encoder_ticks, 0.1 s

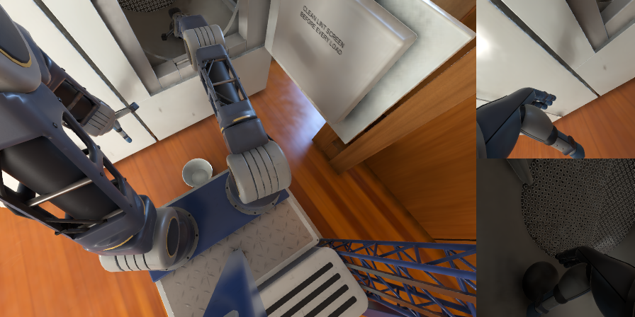R joints 10 78 4 42 14 -7 -18, 1033 -249 348, 48 -7 -87, 86 -14 49, 81, tips 13 -10 103, 18 89 104, 3 90 105, -11 90 102. L joints -28 15 -28 143 33 -8 -12, 570 138 418, -8 -3 -100, -95 -32 8, 81, tips 13 10 103, 18 -89 104, 3 -89 105, -11 -90 102. Torso joints 10. Camera 110 -29 975, 31 -19 -93, -51 -86 0
2160,2938,2094,2523,2212,1973,1848,81,13,-10,103,18,89,104,3,90,105,-11,90,102,1727,2216,1733,3679,2424,1953,1908,81,13,10,103,18,-89,104,3,-89,105,-11,-90,102,10

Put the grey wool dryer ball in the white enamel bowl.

2150,2999,2065,2423,2232,2010,1854,81,13,-10,103,18,89,104,3,90,105,-11,90,102,1727,2216,1733,3679,2423,1953,1908,81,13,10,103,18,-89,104,3,-89,105,-11,-90,102,10
